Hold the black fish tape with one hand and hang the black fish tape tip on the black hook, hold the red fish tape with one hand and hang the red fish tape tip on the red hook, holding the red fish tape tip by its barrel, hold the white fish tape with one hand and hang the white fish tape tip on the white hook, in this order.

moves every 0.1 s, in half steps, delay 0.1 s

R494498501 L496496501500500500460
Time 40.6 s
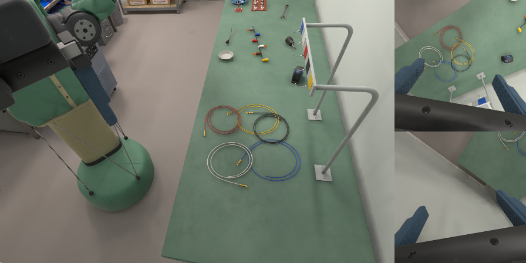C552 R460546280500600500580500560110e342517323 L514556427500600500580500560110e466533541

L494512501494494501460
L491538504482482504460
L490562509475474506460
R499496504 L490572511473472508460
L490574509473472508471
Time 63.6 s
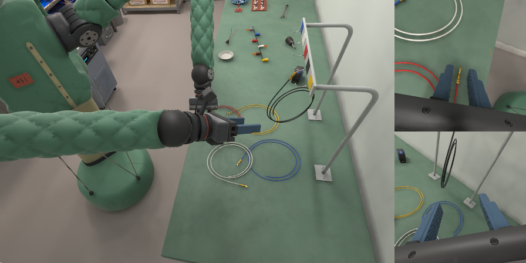C552 R525623345588539528545453424060e359558305 L490686392495577436400500509024e489547511

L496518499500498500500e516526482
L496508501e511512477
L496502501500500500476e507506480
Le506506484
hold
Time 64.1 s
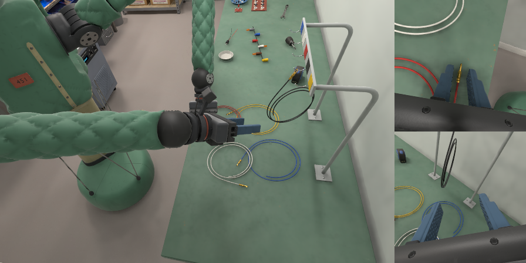C552 R525623345588539529545453424060e358559305 L490690392495577436400500508012e492554513

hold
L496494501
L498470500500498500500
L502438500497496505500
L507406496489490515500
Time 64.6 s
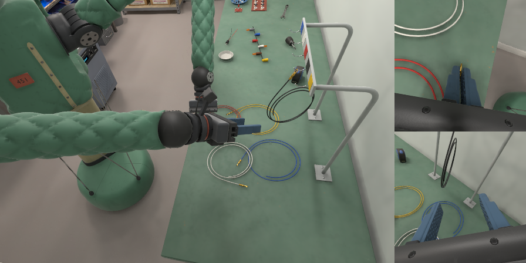C552 R525623345588539529546453424060e358559305 L490687391495576436400499507005e491553513

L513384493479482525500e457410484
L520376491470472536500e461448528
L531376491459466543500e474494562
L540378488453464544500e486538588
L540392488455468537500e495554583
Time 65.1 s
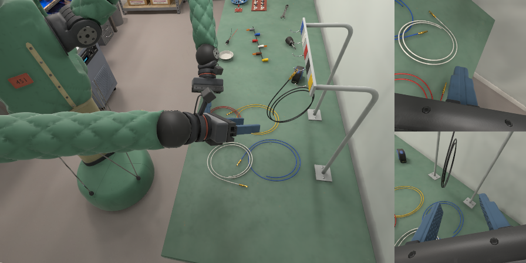C552 R525623345588539529545453424060e358559305 L496656389492555417405470489000e479535520

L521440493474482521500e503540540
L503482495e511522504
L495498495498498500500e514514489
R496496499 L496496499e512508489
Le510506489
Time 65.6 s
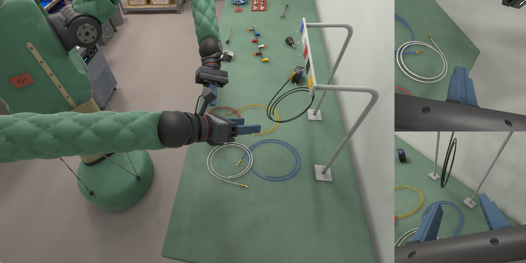C552 R525623344588539529545453424060e358559304 L500646387496540408412456484000e477541532

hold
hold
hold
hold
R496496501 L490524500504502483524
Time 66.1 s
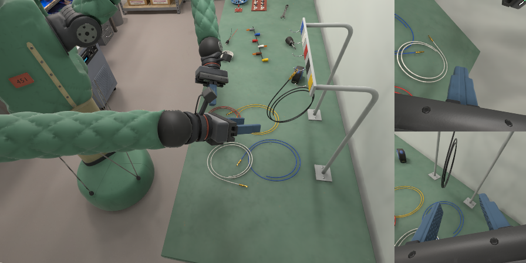C552 R525623345588539529545453424060e358559305 L500646388497540408412456484000e477542532

L484548502507506468500
L484552504509506469500
L487540505510506475500
L482538504511506477500
L480536503509506479500
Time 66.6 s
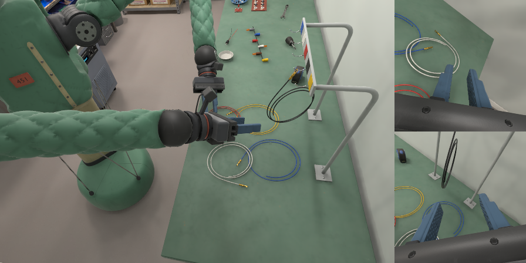C552 R525623345588539529546453424060e359559305 L498658388502547412403478486024e481565544

L482536500509506479500
L484552500519508477500e517590502
L480576503535512475500e523602486
L477580508545514483500e523614484
R498496499 L480562509544512496500
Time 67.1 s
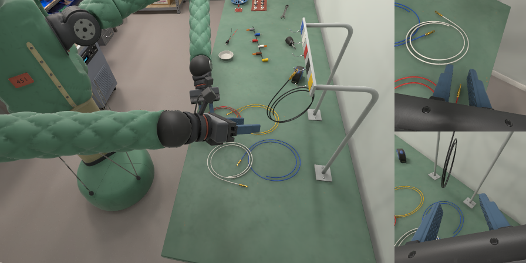C552 R525623345588539529545453424060e358559305 L494673388505563423400500493024e484590549

L485534508532510503500
L491512504515506505500
R495496503 L495498503
hold
hold
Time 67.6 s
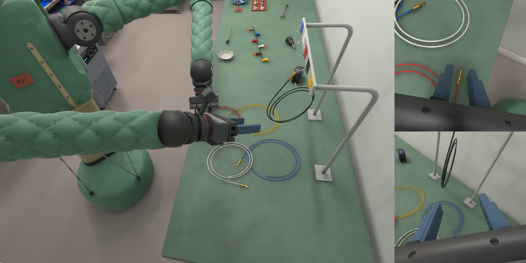C552 R525623345588539529545453424060e358559305 L492680389500577436400500500024e486607547

L494510499500500498500
L492524500500502498500
L490532500500504500500
L494530501
L494526501500502498500
